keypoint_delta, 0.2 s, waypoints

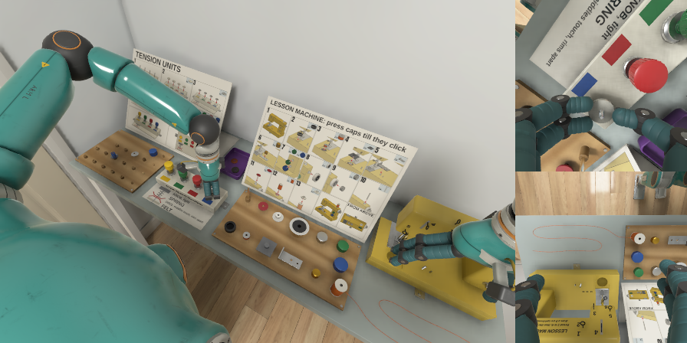R 339 411 142, 0 100 0, -90 0 44, 126, tips 0 -75 146, 12 74 147, -12 74 147. L -103 610 449, 0 100 -1, -18 1 98, 19, tips 0 20 130, 12 -16 131, -12 -16 130. Base. Camera 656, 4 75 66, 100 -6 0

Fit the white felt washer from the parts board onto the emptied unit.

L500511500503500485497500515t500498499i500503499m500502499
